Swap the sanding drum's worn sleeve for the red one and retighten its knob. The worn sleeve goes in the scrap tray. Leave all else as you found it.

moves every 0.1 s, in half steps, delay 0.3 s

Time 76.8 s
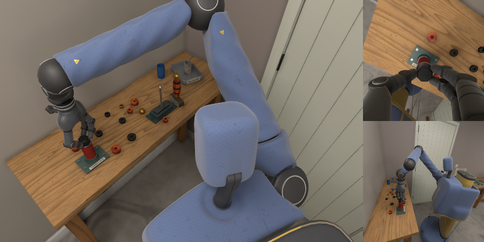C549 R411682388500600502538498593027t500475675i515525677m485524677e515571417

R499500498500604500500
R497500499500604500500
R499500498500600500500
R499500498498596501500
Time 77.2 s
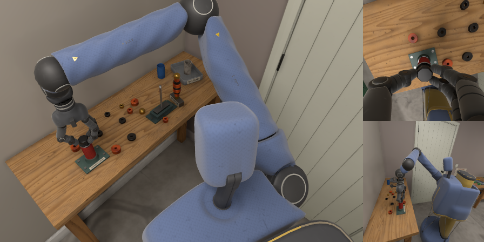C549 R410682388501600500591499541027t500475675i515525677m485524677e512577423

R499500498500592500500e496516514
R500500500500590500500e504494500
R499500498500590500500
R502500499500590500500e501520518
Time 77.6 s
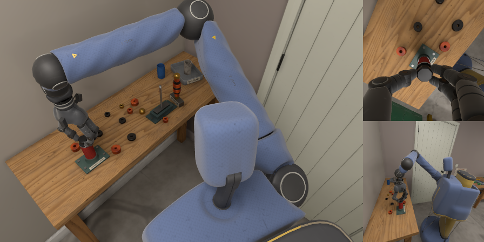C549 R410682388501600499596498471027t500475675i515525677m485524677e510585428

R500500500500590500500e505508509
R502500499500590500500e507496500
R502500499501590502500
R502500499501590502500e501520518
